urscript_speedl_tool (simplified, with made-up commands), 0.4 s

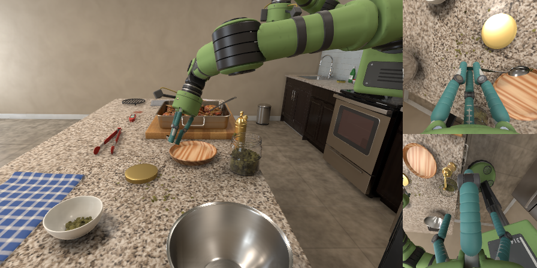R 267 -1 847, 0 100 0, 70 0 72, 102. L -81 258 621, -34 87 -35, -68 3 73, 15. Camera 403, 0 36 93, 100 -1 0

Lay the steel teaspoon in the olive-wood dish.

right: speedl(in_tool([0.000, 0.000, 0.000, 0.00, 0.00, 0.00]), a=5)
right: rq_move(0)
left: speedl(in_tool([-0.227, 0.080, 0.040, -0.06, -0.78, 0.07]), a=5)
left: rq_move(255)
